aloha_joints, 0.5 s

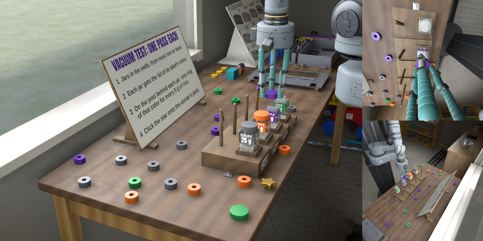R joints -69 84 23 134 -5 27 4, 373 80 148, 0 1 -100, -46 -89 -1, 40. Torso joints 775. Base. Camera -234 1090 590, 63 -65 -42, -73 -68 -4
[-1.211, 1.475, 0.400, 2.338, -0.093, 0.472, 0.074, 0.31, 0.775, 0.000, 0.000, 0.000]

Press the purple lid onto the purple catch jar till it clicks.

[-1.212, 1.493, 0.466, 2.347, -0.091, 0.382, 0.099, 0.25, 0.775, 0.000, 0.000, 0.000]
